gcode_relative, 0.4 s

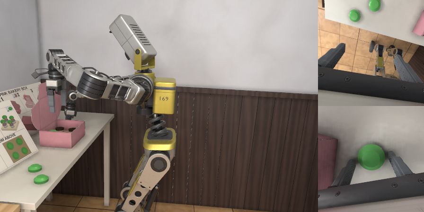R 561 -254 18, 18 10 -98, 45 -89 0, 75. L 380 290 301, 0 0 -100, 0 -100 0, 110. Base. Camera -85 1388 602, 3 -97 -24, -100 -4 4

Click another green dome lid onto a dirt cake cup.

T1 G91 G1 X1.8 Y1.2 Z-1.7 A0.0 B0.0 C0.0 S43.6
